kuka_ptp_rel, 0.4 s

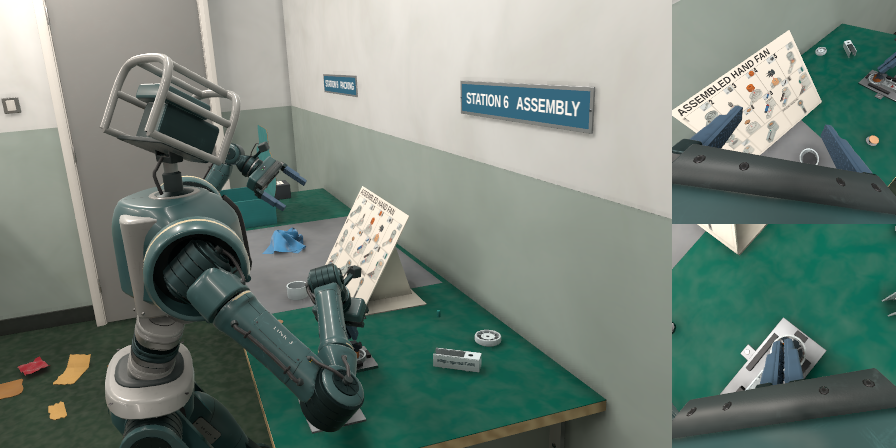R joints 41 35 -62 130 -139 81 27, 374 -27 73, 34 42 -84, 77 -63 0, 4. L joints -17 58 65 123 101 -90 135, 350 421 315, 71 -40 -58, -68 -61 -41, 110. Torso joints 373. Base. Camera 39 -1219 694, 25 93 -28, 96 -28 -7

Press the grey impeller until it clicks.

R: PTP_REL {A1 -0.63, A2 0.10, A3 -0.43, A4 -0.48, A5 -0.76, A6 -0.84, A7 -0.28}
R: GRIP(7.0)
